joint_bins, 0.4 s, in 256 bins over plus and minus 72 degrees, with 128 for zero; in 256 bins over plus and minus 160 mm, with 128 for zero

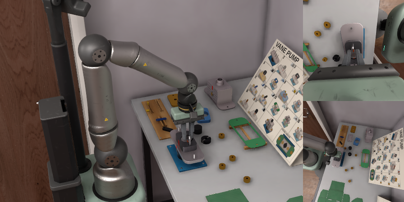R joints 8 -7 15 135 2 51 -84, 334 45 976, 1 0 -100, -100 0 -1, 16. Torso joints 461. Base. Camera -107 -1229 1993, 20 82 -54, 96 -27 -5

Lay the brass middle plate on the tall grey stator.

124 127 133 119 129 138 137 37 128 128 128 128
